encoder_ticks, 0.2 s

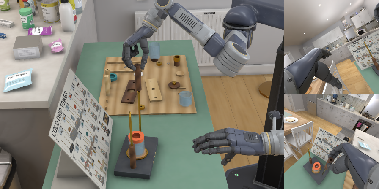R joints -10 102 58 94 -67 -98 -20, 491 -433 360, 28 23 -93, 64 -77 0, 15, tips 15 31 124, 24 61 125, 6 61 125, -10 42 57, -22 42 52. L joints 6 73 -39 43 102 -48 -51, 712 -66 289, 26 -68 -69, -43 56 -71, 96, tips 15 12 123, 21 -106 124, 4 -106 125, -13 -107 122, -28 -104 102. Torso joints 516. Base. Camera 1501 203 1013, -72 -44 -54, -50 86 -3
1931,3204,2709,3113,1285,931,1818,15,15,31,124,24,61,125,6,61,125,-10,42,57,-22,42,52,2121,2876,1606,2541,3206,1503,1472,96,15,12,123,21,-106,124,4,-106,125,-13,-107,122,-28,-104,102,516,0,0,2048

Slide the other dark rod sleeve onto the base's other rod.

1928,3194,2715,3123,1292,936,1814,0,15,45,120,23,56,124,6,52,122,-10,42,56,-21,41,51,2121,2876,1606,2540,3206,1503,1472,96,15,12,123,21,-106,124,4,-106,125,-13,-107,122,-28,-104,102,516,0,0,2048
